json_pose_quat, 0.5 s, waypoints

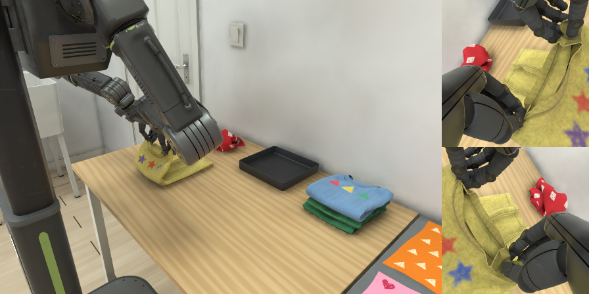R 298 -13 871, -5 -3 -100, 90 43 -6, 0, tips 15 37 102, 19 50 106, 3 48 105, -10 42 102, -24 44 92. L 298 106 871, -5 3 -100, -90 43 6, 0, tips 13 -42 100, 17 -47 105, 3 -46 104, -11 -42 103, -23 -44 92. Base. Camera -183 -818 1311, 60 68 -42, 75 -66 -1
{"right": {"position": [0.298, -0.013, 0.871], "rotation": [0.014, -0.535, -0.844, 0.025], "gripper": 0.000, "thumb": [0.015, 0.037, 0.102], "index": [0.019, 0.050, 0.106], "middle": [0.003, 0.048, 0.105], "ring": [-0.010, 0.042, 0.102], "little": [-0.024, 0.044, 0.092]}, "left": {"position": [0.298, 0.106, 0.871], "rotation": [0.015, 0.534, -0.845, -0.025], "gripper": 0.000, "thumb": [0.013, -0.042, 0.100], "index": [0.017, -0.047, 0.105], "middle": [0.003, -0.046, 0.104], "ring": [-0.011, -0.042, 0.103], "little": [-0.023, -0.044, 0.092]}, "base": [0.000, 0.000, 0.000]}

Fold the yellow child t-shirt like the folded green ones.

{"right": {"position": [0.369, -0.012, 0.860], "rotation": [0.042, -0.533, -0.842, 0.070], "thumb": [0.015, 0.052, 0.095], "index": [0.017, 0.037, 0.100], "middle": [0.004, 0.042, 0.102]}, "left": {"position": [0.369, 0.107, 0.861], "rotation": [0.046, 0.532, -0.842, -0.070], "thumb": [0.015, -0.052, 0.095], "index": [0.017, -0.037, 0.101], "middle": [0.004, -0.042, 0.102], "little": [-0.023, -0.045, 0.092]}}
